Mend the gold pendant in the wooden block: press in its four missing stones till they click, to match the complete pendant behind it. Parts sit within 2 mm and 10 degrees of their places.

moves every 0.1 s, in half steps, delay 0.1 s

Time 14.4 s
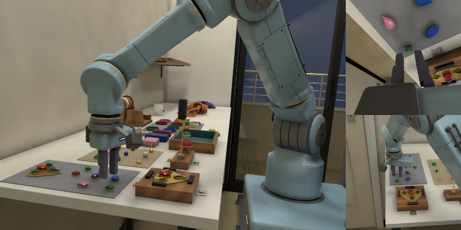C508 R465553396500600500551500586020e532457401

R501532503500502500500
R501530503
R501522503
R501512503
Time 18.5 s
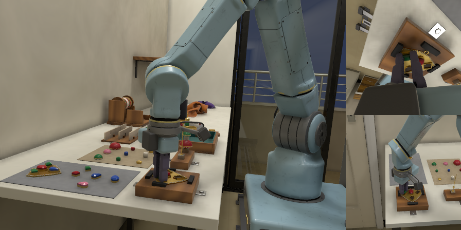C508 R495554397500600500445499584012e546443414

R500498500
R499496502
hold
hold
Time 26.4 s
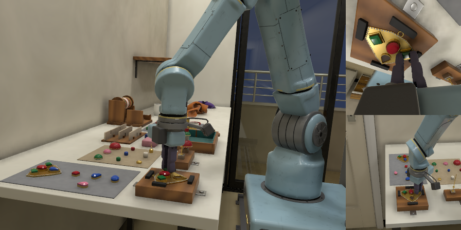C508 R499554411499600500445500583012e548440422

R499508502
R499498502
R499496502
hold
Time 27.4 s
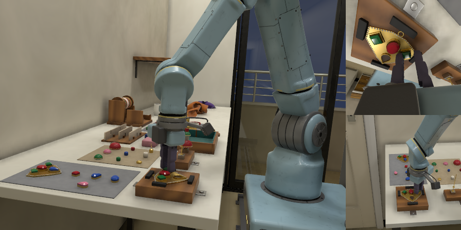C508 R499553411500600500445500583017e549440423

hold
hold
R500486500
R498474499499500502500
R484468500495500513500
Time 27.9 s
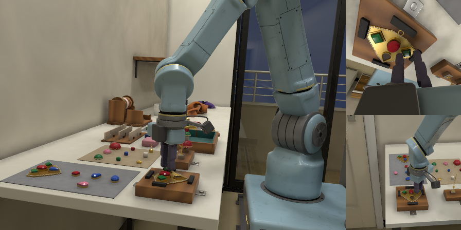C508 R499551411500600500445500583017e550439423

R465472501493500524503
R445478503491502532500
R427486502490502533500
R414494501491500527500
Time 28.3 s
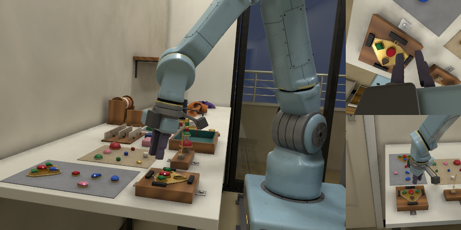C508 R490546411481598494446495584020e554437426

R407500502496500519500
R401506503500502507500
R407512502503502495503
R418522502506502481500
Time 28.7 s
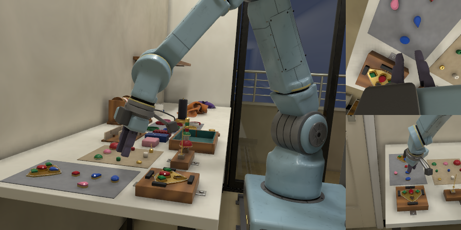C508 R469546411472596493447491584020e544441426

R432528502508502470500e418558469
R455528502508500466500
R477526500508500466500
R492514502506500478500
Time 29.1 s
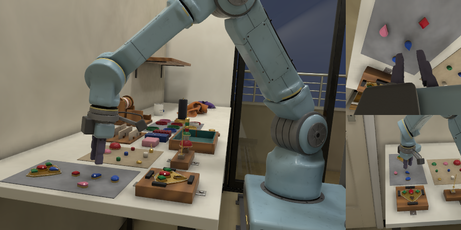C508 R457552412494600498446498584023e527452420

R498506499
hold
hold
R502518501500502500500
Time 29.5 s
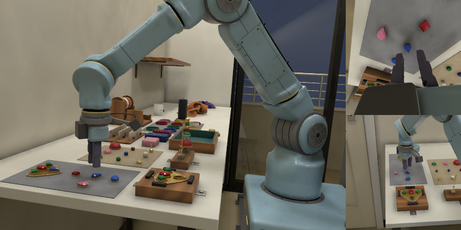C508 R456553412500600500446500584023e522456419

R502534501
R500532500
R500518500
R500512500
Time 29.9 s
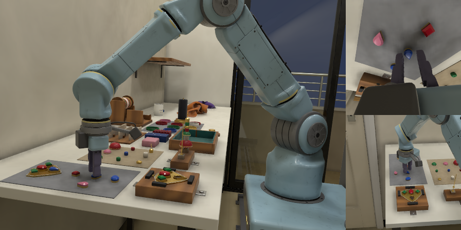C508 R456558412500600500447500585023e520458418

R499508502
hold
R500500500
R500500500500500500477
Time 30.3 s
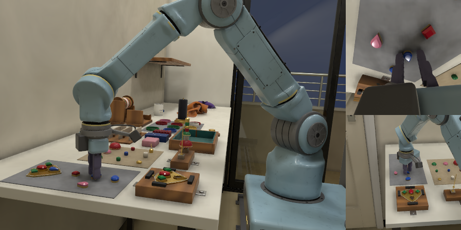C508 R456560412500600500447500585023e520459418

R500500500
hold
hold
hold
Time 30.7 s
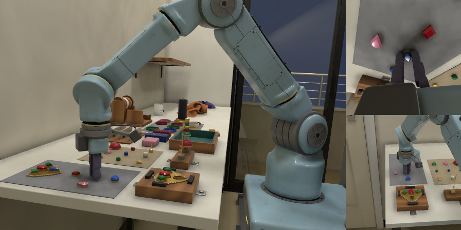C508 R456560412500600500447500585015e520459418

hold
hold
hold
R500488500
R503476499500502500500
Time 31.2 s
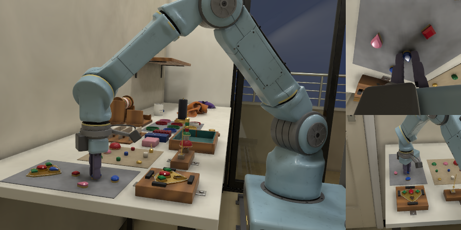C508 R456560412500600500447500585014e520459418

R514464496500508500500
R529458494500514500500
R553458489500524500500
R573466484500534500500
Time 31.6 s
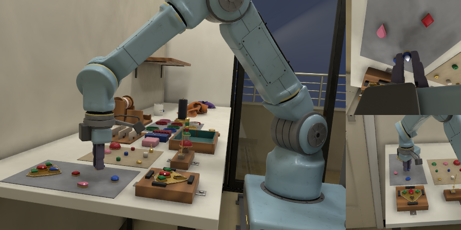C508 R459553411500600500452500588014e525455419

R590472480500540500500
R597478479500544500500
R602486478500546500500
R601492477503546499500
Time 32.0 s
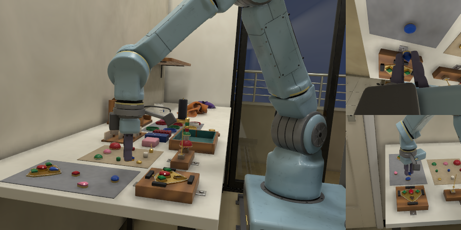C508 R478546407500600499480501598014e541445417

R593498479501542498500
R581504484500538500500e553480496
R559512490500530500500
R537514491500518500500
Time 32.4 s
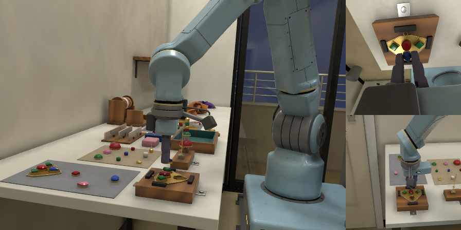C508 R498546403500600500512500599014e555439417

R515510497501508498500
hold
R500502500500500500500
R500500500
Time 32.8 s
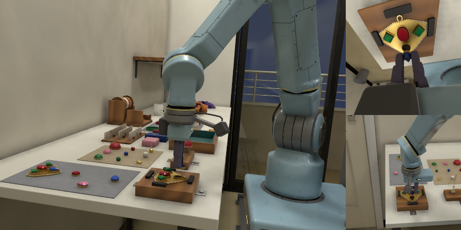C508 R503548402500600500521500598014e557438416

R500502500
R500510500
R500520500
R500522500
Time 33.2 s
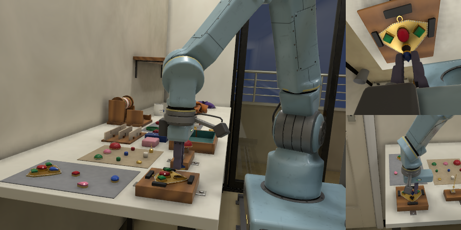C508 R503549402500600500521500598014e557439416

R500518500
R500514500
R500514500
R500516500
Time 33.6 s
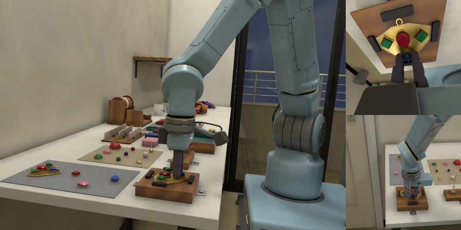C508 R503553402500600500521500598014e554440414

R500520500
hold
hold
R499508502
R499498502
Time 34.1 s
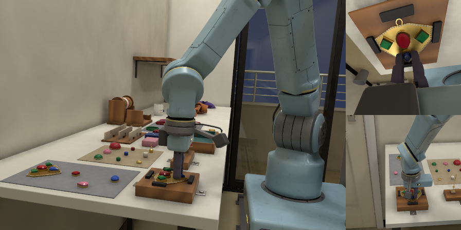C508 R503554402500600500521500598014e553440413

R499496502
hold
hold
R500500500
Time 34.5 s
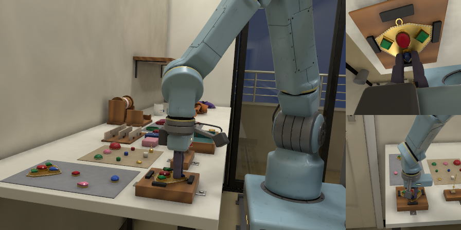C508 R503554402500600500521500598014e554440414

R498500499500500500510
R498500499500500500506
hold
hold
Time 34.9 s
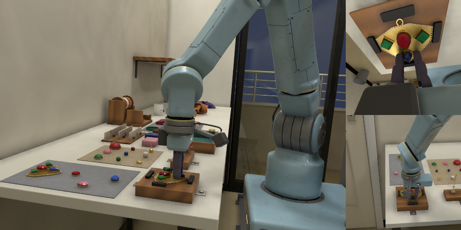C508 R503554402500600499521500598020e553440414

hold
hold
R500488500
R500472500501500503540
R503452502497500510540
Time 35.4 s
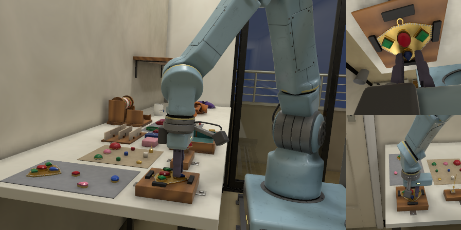C508 R503552402500600500521500598020e554440414

R507434504491500516540
R514414508486500524540
R516406509485500531531
R513420505487500527500
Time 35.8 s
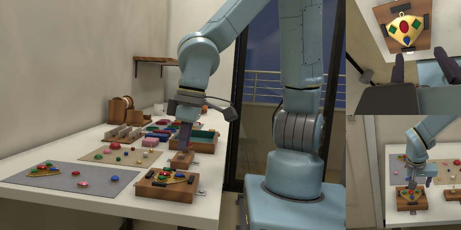C508 R505536403485599492520511597060e567433427

R506444501491500520500
R503472499495500513500
hold
hold
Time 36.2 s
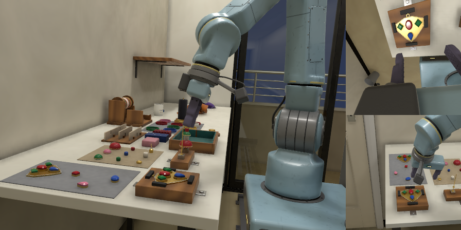C508 R507525404472595486518519596070e579430443

hold
hold
hold
hold
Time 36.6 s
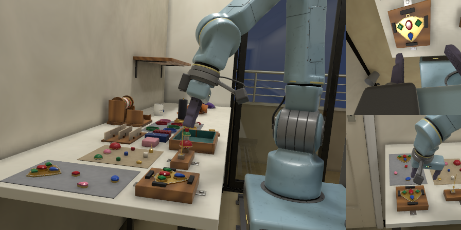C508 R507526404472595486518519596070e579430443

hold
hold
hold
hold
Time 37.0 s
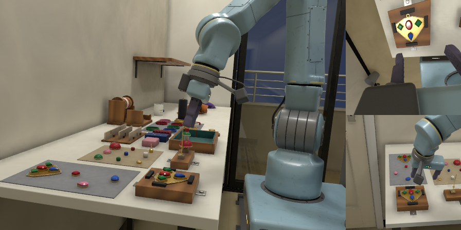C508 R507526404472595486518519596070e579430443

done
